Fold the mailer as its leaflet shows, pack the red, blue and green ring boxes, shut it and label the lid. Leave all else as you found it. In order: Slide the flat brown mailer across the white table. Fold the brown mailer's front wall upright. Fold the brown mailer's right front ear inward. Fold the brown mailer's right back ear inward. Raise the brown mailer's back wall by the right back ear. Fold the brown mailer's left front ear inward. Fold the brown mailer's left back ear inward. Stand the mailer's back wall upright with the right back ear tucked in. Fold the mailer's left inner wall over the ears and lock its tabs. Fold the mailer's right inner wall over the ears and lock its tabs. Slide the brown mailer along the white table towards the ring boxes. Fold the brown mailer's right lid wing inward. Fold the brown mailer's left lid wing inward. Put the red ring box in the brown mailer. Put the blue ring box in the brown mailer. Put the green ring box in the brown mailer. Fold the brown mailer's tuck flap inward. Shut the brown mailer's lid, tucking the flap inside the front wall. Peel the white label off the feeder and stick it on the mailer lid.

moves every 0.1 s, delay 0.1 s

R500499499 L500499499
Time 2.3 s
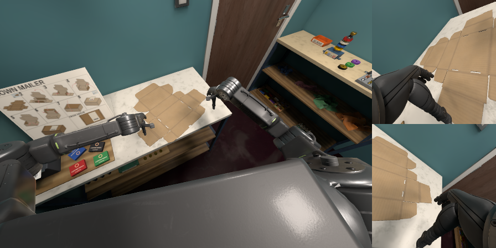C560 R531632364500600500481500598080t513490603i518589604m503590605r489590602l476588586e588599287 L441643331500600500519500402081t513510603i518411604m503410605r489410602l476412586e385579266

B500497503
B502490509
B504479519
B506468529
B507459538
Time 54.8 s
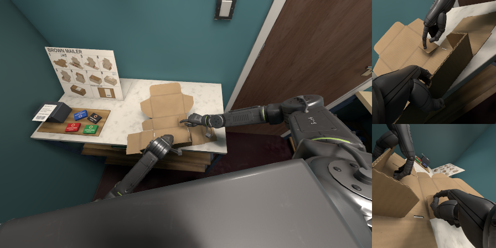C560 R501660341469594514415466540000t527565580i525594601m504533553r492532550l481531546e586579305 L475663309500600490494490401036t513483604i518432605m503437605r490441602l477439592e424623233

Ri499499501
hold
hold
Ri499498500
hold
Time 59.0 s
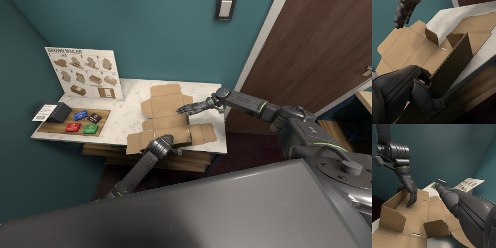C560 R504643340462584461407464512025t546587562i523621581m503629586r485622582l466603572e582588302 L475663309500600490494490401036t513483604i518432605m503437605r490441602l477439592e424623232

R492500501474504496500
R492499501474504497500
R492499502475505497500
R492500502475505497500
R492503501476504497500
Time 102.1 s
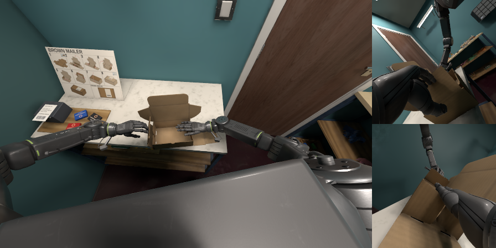C560 R499663326441580487419442509025t548587562i523621581m503629585r486619585l466602572e584606283 L443640318562578510423563486055t513494604i518428605m503425605r490427602l477426592e379574260

Rt502498502l499497503 L527520505498501514500m501502500
Rl499497503 L519518504497502520500e509485524
Rt503498501l499497503 L514516503497503524500m500501500
Rl499497503 L511514502496503526500
Rt504498501 L509514501496502526500
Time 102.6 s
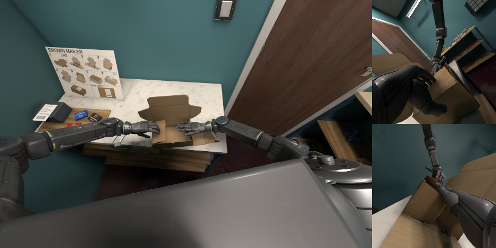C560 R499663326441580487419442509025t547587563i523621581m503629585r486619585l467603571e584606283 L454647320548588507413548486054t513494604i518427605m504427605r490427602l477426592e384573269

Rt503498501l498496504 L507512501497501524500m500500501
Rt503498501 L504509501498500517500
Rt504497501
Rt504497501
hold
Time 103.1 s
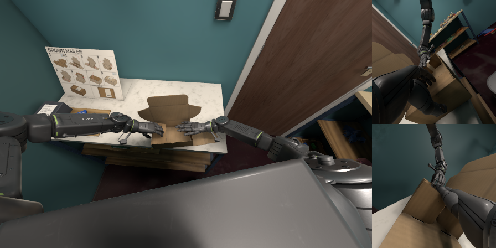C560 R499663326441580488419442509024t546588562i523621581m503629585r486619585l467603572e584606283 L455652320523597503404523487055t513494604i518427605m503427605r490427602l477426592e388563279

Rt504498502l497497503 L501500499500500501500
Rt505497502 Li500501500m499502500
Rt505497502
Rt505497501r500499500 Lm500502500
Rr499502497l499497504 L500501500
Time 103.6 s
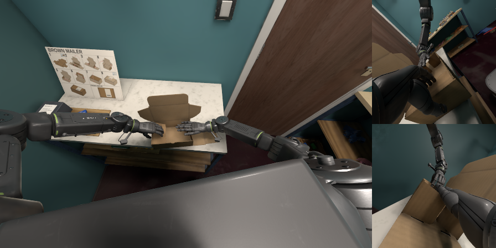C560 R499663326441580487419442509024t545588563i523621581m503629585r486619585l466603572e584605283 L456652320521598503403521486054t513494604i518428605m503427605r490427602l477426592e388562279

Rt506497501 L501502501t500495500i500504500m500501500r500504500l500504500
Rt507497501l499497504 L503505502500502501500t500494500i500505500m501500500r500505500l500505500
Rt507497501l499497503 L505508504500503503500i499500500l500505500
Rt504498501r500503496l499496504 L504509504499503505500t500495500i500499500r500505500l500505500
L502509503499502506500t500496500i500498500r500505500l500505500
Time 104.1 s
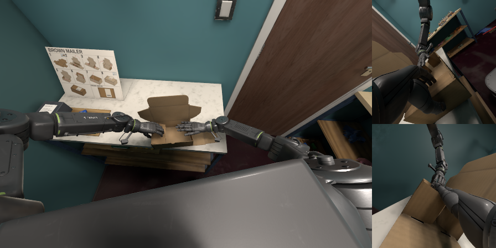C560 R499663326441580488419442508025t548587562i523621581m503629585r485619586l466604571e585605283 L456653321520598503403520488048t513489604i518431605m504428605r490432602l477431592e390563281

Rt503498501 L500508501499501506500t500497500i500503500m500501500r499500500l500501500
Rl497497503 L499508500499500507500t500493500i500505500m500502500r500501500
Rt503498501 L498508500499500508500r500501500
Rt502498502 L498508500499501509500t500493500i500505500m500503500
R501509498496501500500 L498508500499502509500t500493499i500505500m500504500r500502500l500502500
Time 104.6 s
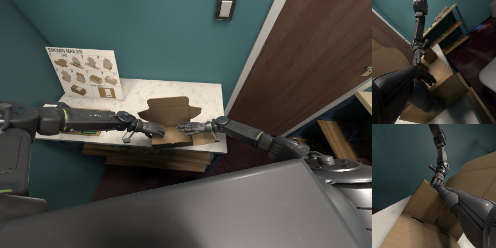C560 R499663326441580488419442508025t548587562i523621581m503629585r485619585l468603572e585606283 L456656321512599501401512489043t513485605i518432605m504429605r490434602l477433592e394561285

R502508498t502498502l496497502 L498507500499503509500t501492499i500506500m500504500r500502500
R502508497495501500500l496497502 L497507499499503508500t501491498i500507499m500504499r500503500l500504500
R502507497l496497502 L497507500500504508500t501490498i500507499m500504499r500502500
R502507497495500500500t503498501r500499500l496497502 L497506499500504507500t500490498i500507499m500504499r500502500l500503500
R502506498495500500500r500502497l496497501 L498505499500504507500t500490498i500507499m500504500r500502500l500502500
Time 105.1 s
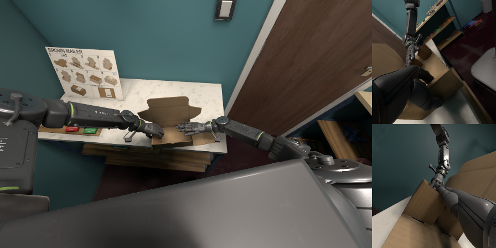C560 R499663325441580488419442509025t547587563i523621581m503629585r485619585l467603572e585605283 L454659321500600500400500492030t513478604i517438605m504435605r490437602l476437592e399557289

R502506498494500500500t502499500l497497501 L498504499500504504500t500490498i500507499m500504500l500503500
R502506498l497498501 L498504499t500490498i500508499m500504500r500502500
R502506498l497498500 L497504499499502500500t500489497i500509499m500503500r500502500l500503500
R502505498495500500500t501500500l498499499 L496504499499502498500t501487496i500511498m500504499r500502500e493511494
Rt500500499l498499498 L496504499500501496500t501486496i500513497m500505499r500503499e489514490
